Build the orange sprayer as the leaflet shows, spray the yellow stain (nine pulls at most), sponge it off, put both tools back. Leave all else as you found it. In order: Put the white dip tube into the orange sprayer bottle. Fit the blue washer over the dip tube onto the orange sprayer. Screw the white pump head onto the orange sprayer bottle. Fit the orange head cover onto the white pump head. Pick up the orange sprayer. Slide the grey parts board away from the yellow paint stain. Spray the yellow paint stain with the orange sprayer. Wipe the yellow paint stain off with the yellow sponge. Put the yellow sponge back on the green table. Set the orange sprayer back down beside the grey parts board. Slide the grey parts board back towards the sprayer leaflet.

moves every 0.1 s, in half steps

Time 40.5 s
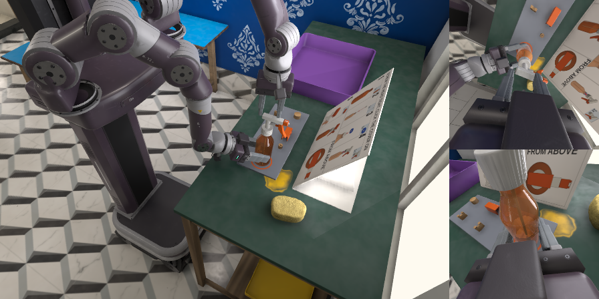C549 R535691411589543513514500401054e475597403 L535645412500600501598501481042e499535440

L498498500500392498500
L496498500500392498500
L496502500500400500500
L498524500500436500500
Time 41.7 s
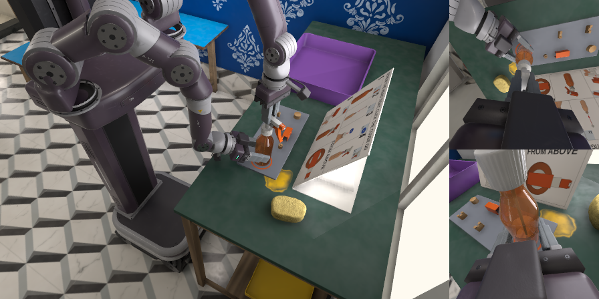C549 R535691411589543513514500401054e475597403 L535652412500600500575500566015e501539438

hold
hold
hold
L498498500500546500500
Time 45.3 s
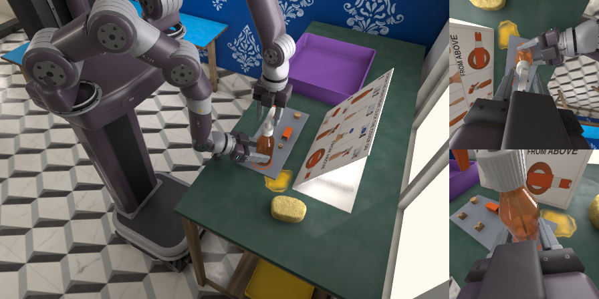C549 R535691411589543513515500401056e475597403 L535652412501600500410501544042e500540438

L508458512
L522430528
L544446554
L562478576500502500500
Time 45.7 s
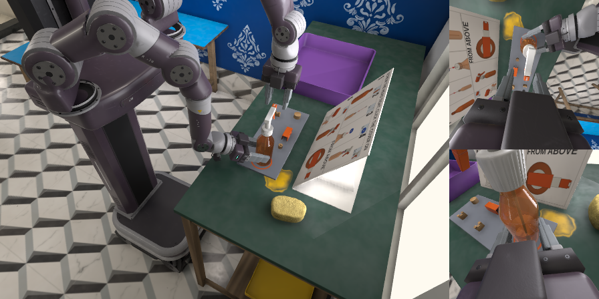C549 R535691411589543513514500401056e475597403 L543642421501600499410501544042e500534445

L572496584
L572504584502502500500
L564526578502502500500
L554552566502502498500
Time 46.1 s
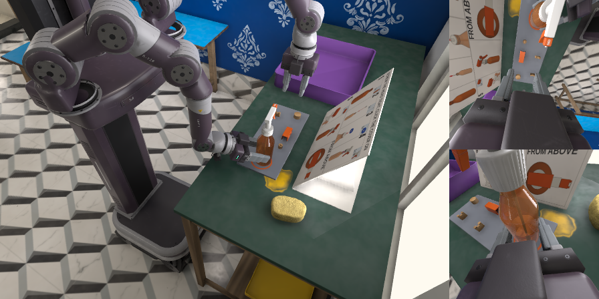C549 R535691411589543513514500401056e475597403 L558646439500600500411500546042e509538454

L532580540502502498500
L512602516502502498500
L502610504500502498500
L498612500
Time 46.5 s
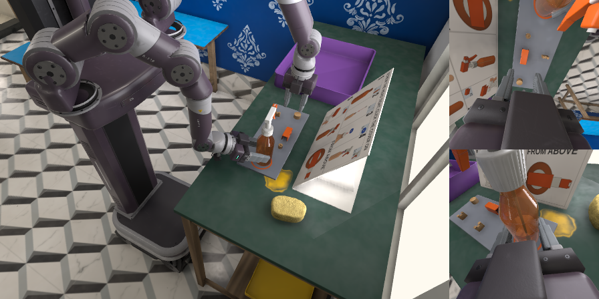C549 R535691411589543513514500401056e475597403 L561665443500600500412500547042e519553455

L496614500
L498606500
L498564500
L496520500
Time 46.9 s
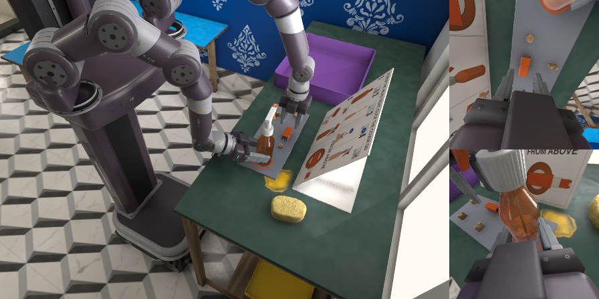C549 R536691411589543513514500401056e475597403 L561686443500600500412500547042e525570453

hold
L496498498
hold
hold
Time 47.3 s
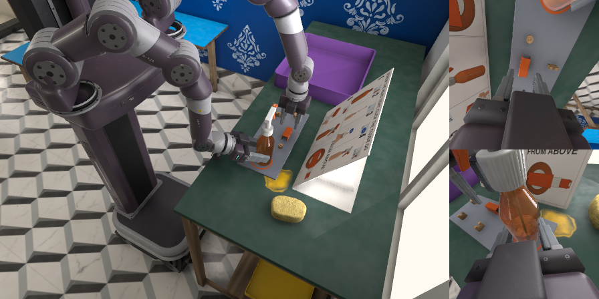C549 R535691411589543513514500401056e475597403 L561686443500600500412500547042e524570453

hold
L498520498
L498542498
L498548498
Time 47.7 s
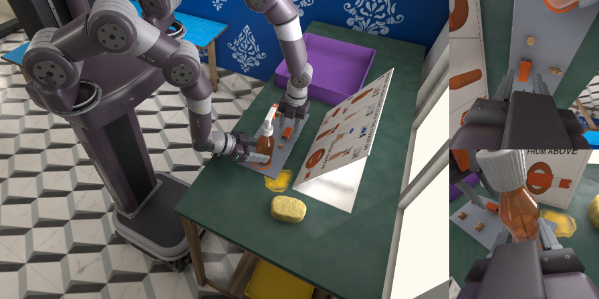C549 R535691411589543513514500401056e475597403 L561693442500600500412500547042e525574453

L498542500
L496530500
L498518500
L498506498
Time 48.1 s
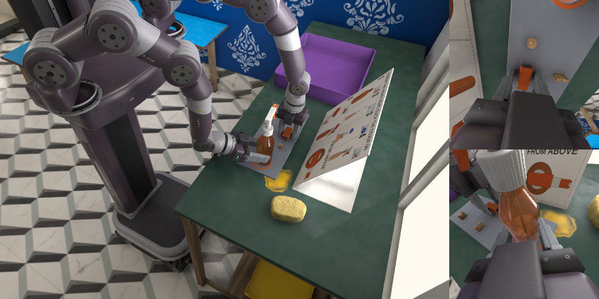C549 R535691411589543513514500401056e475597403 L561699442500600500412500547042e526581452

L498500498502500500460
L496498500502500500460
L496498500500500500469
L498498500
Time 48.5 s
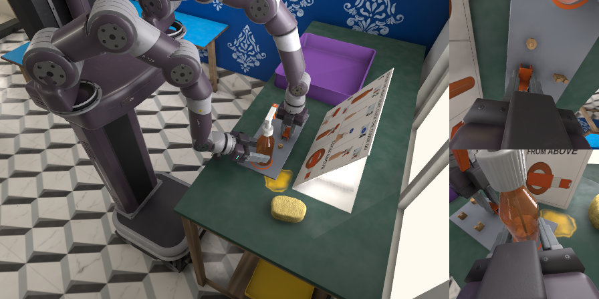C549 R535691411589543513514500401056e475597403 L561699442500600500412500547022e526582452

L498490500500498500500
L498450500500488500500
L498412498500472500500
L496404498500442500500
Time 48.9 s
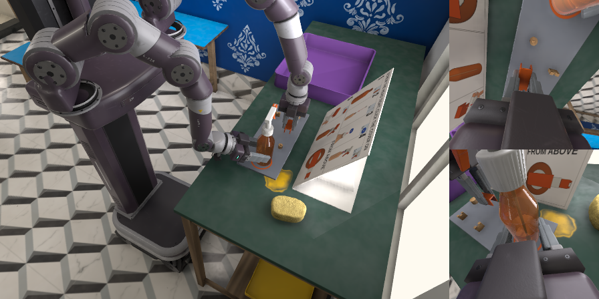C549 R536691411589543513514500401056e475597403 L561687442501600500405501532022e525573453

L496414498500414500500
L498420500500402502500
L500420500500400502500
L498420498500400502500
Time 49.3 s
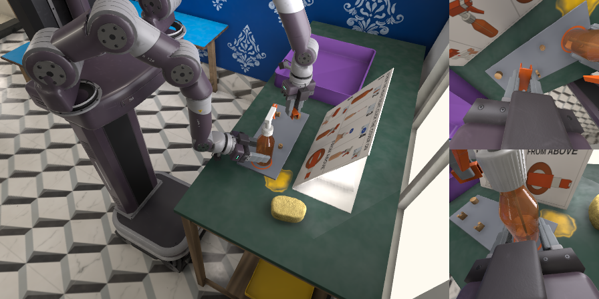C549 R535691411589543513514500401056e475597403 L561669442501600500408501460022e521558454

L496420498500400502500
L496420498500398500500
L496420498500398500500
L490424490500400502500
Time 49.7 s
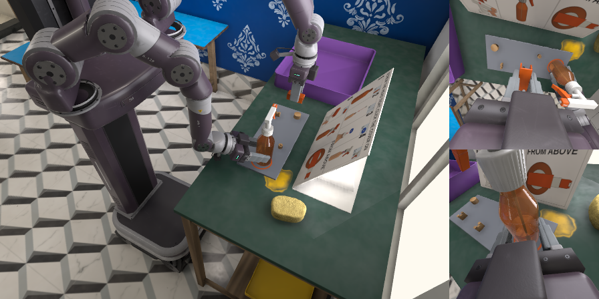C549 R535691411589543513514500401056e475597403 L561654442501600500454501411022e515545456

L480430482500400502500
L466444470500400502500
L452462456500402502500
L446480450500400500500
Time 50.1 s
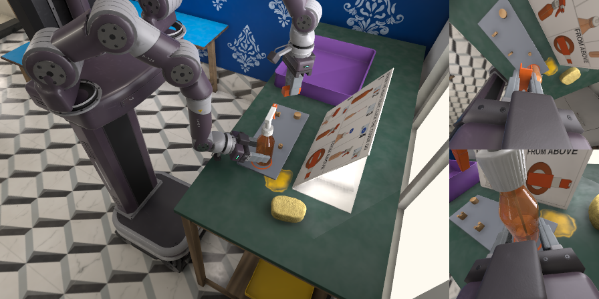C549 R535691411589543513514500401056e475597403 L553642434501600500537500407022e507537454

L444496448500400500500
L442502446500402500500
L444504450500408500500
L466500470498442500500
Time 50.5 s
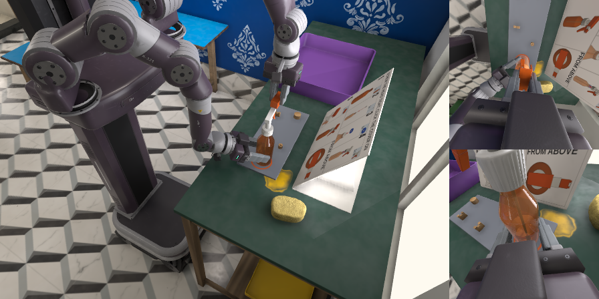C549 R535691411589543513514500401056e475597403 L541643423501600501588500453022e500534447

hold
L498498500
hold
hold
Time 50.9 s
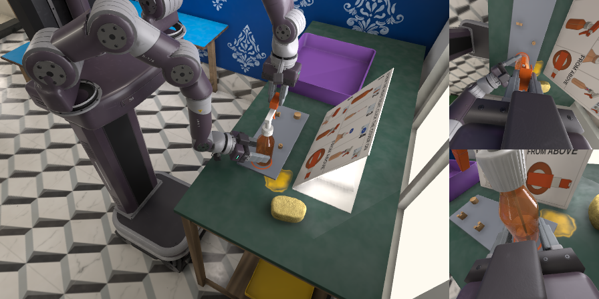C549 R535691411589543513514500401056e475597403 L541643423500600500590500456022e500534447

hold
hold
L480500464500496500500
L464504434500492502500
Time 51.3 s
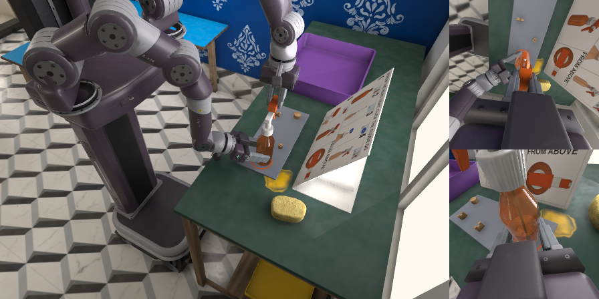C549 R535691411589543513514500401056e475597403 L539643418500600500591500458022e499534445

L470514446500494500500
L484522476
L494520496
L500516506
